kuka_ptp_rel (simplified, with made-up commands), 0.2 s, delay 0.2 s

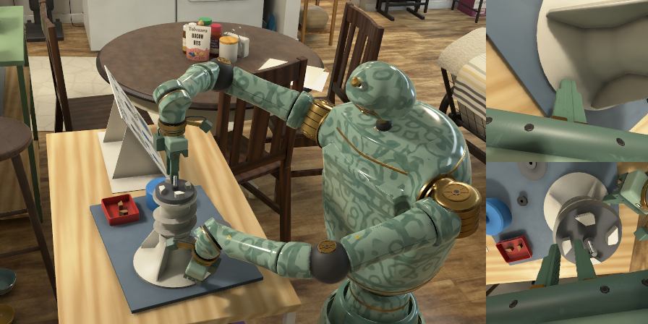R joints 128 49 -101 93 -115 120 11, 535 -288 275, 0 0 -100, 15 99 0, 21. L joints 89 -5 -94 59 111 -67 32, 541 -155 37, 0 -44 -90, -74 -61 30, 0. Torso joints 232. Base. Camera 1144 952 1126, -48 -72 -51, -85 53 5

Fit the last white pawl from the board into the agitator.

R: PTP_REL {A1 -0.36, A2 6.68, A3 0.94, A4 10.31, A5 -0.30, A6 -0.49, A7 4.26}
L: PTP_REL {A1 -0.11, A2 -0.03, A3 0.11, A4 -0.34, A5 0.15, A6 -0.07, A7 -0.34}
